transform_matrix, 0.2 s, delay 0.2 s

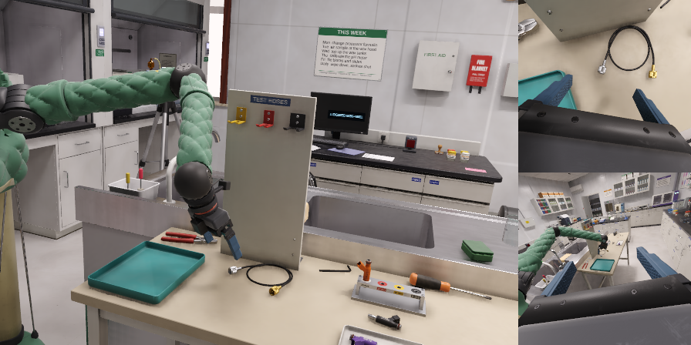R 511 -99 529, 28 96 -7, 96 -27 3, 110. L 658 781 96, -18 42 -89, 91 41 0, 110. Camera 1641 528 559, -92 32 -25, 31 95 7
right matrix: -0.012 0.961 0.276 0.511 0.079 -0.275 0.958 -0.099 0.997 0.033 -0.073 0.529; gripper: 0.110
left matrix: -0.363 0.914 -0.180 0.658 0.814 0.405 0.416 0.781 0.453 0.005 -0.891 0.096; gripper: 0.110

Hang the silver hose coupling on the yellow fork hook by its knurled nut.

right matrix: -0.013 0.961 0.276 0.511 0.077 -0.275 0.958 -0.099 0.997 0.034 -0.071 0.529
left matrix: -0.387 0.900 -0.200 0.654 0.796 0.436 0.420 0.785 0.465 0.003 -0.885 0.088
